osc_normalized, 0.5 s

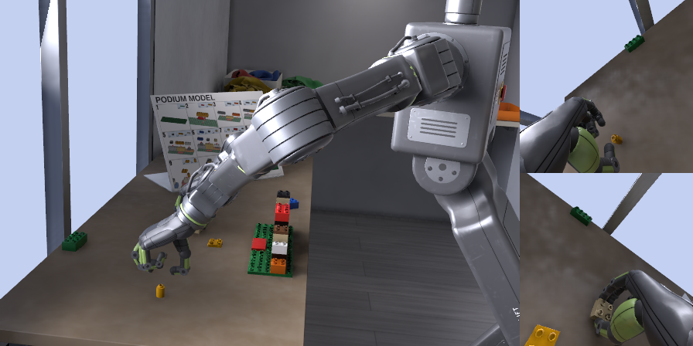R 571 50 763, -1 0 -100, 98 22 -1, 27, tips 15 26 124, 24 67 126, 6 68 125, -10 40 64, -21 39 58. L 452 372 784, 0 -1 -100, -94 -34 0, 17, tips 17 -24 107, 17 -70 107, 6 -43 74, -10 -40 66, -21 -39 60. Base. Camera -128 1256 1293, 39 -88 -27, -91 -42 6

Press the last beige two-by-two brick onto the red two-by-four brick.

[-0.396, -0.029, 0.349, 0.005, -0.008, 0.049, 0.76, 0.002, 0.015, -0.005, -0.003, -0.017, -0.005, 0.000, -0.008, -0.004, 0.001, 0.000, -0.028, 0.003, 0.007, -0.014, 0.000, 0.000, 0.000, 0.000, 0.000, 0.000, 0.64, 0.000, 0.000, 0.000, 0.000, 0.000, 0.000, 0.000, 0.000, 0.000, 0.000, 0.000, 0.000, 0.000, 0.000, 0.000, 0.000, 0.000, 0.000]
